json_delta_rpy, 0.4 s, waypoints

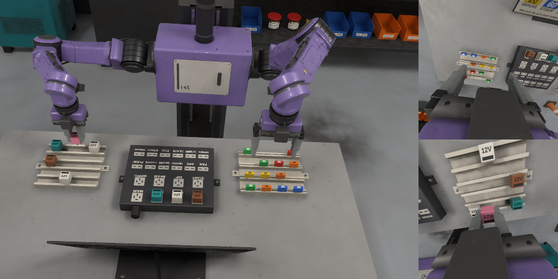R 397 -387 101, -1 0 -100, 2 -100 0, 28. L 547 203 258, 0 0 -100, 0 -100 0, 94. Base. Camera 1230 15 1030, -68 2 -74, -3 100 5

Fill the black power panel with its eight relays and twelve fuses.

{"right": {"position": {"x": 71.0, "y": 87.3, "z": 7.3}, "rotation": {"roll": 0.1, "pitch": -0.3, "yaw": 0.0}, "grip": 0.00}, "left": {"position": {"x": 0.6, "y": 0.8, "z": -0.4}, "rotation": {"roll": -0.1, "pitch": 0.0, "yaw": 0.0}}, "base": {"forward": 0.3, "left": 0.0, "turn_left": 0.0}}
